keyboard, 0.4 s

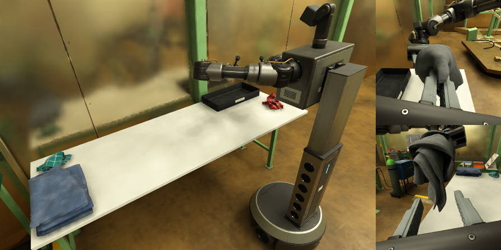R 445 598 1573, -61 6 -79, -78 -21 59, 53. L 376 531 1486, 79 23 57, 51 26 -82, 7. Base. Camera 964, -4 54 84, 100 7 0

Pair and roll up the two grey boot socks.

R> a16 f2 s23 q2 L> x2
